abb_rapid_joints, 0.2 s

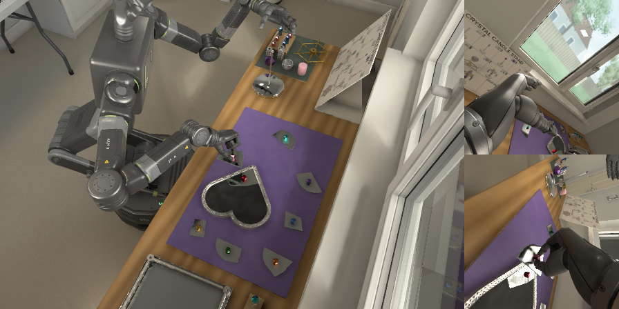R joints 76 86 -65 133 74 -50 -25, 440 -288 94, 44 -25 -86, 40 91 -6, 3, tips 15 33 124, 16 58 125, 7 45 63, -10 43 56, -22 42 51. L joints 56 14 5 102 72 -74 59, 581 121 331, 0 -100 -5, -100 0 -5, 96, tips 15 12 123, 21 -106 124, 4 -106 125, -13 -107 122, -28 -104 102. Torso joints 171. Base. Camera 468 -1047 1193, -2 57 -82, 100 5 1
T_ROB_R: MoveAbsJ [75.5,85.6,-65.1,133.5,73.7,-50.1,-24.5], vmax, fine, tool0;
T_ROB_R: g_MoveTo 3.3;
T_ROB_R: Set_thumb [14.8,33.1,124.1];
T_ROB_R: Set_index [15.8,58.2,125.4];
T_ROB_R: Set_middle [6.9,44.6,63.4];
T_ROB_R: Set_ring [-9.9,42.7,56.2];
T_ROB_R: Set_little [-22.1,41.5,51.3];
T_ROB_L: MoveAbsJ [56.2,13.7,5.1,102.1,71.9,-74.0,58.9], vmax, fine, tool0;
T_ROB_L: g_MoveTo 96.0;
T_ROB_L: Set_thumb [15.0,12.0,123.1];
T_ROB_L: Set_index [21.1,-105.6,124.2];
T_ROB_L: Set_middle [4.0,-106.2,125.3];
T_ROB_L: Set_ring [-12.6,-106.9,121.5];
T_ROB_L: Set_little [-28.1,-104.4,102.2];
Set_torso [171.3];
Set_base [0.0,0.0,0.0];

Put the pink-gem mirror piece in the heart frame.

T_ROB_R: MoveAbsJ [73.3,95.1,-66.0,127.8,97.0,-43.8,-58.2], vmax, fine, tool0;
T_ROB_R: g_MoveTo 0.0;
T_ROB_R: Set_thumb [16.0,46.8,120.1];
T_ROB_R: Set_index [17.8,44.4,120.6];
T_ROB_R: Set_middle [6.9,44.5,63.3];
T_ROB_R: Set_ring [-10.0,43.1,55.8];
T_ROB_R: Set_little [-21.8,41.9,50.9];
T_ROB_L: MoveAbsJ [56.2,13.7,5.0,102.0,71.8,-74.0,58.8], vmax, fine, tool0;
Set_base [-0.2,0.0,0.0];
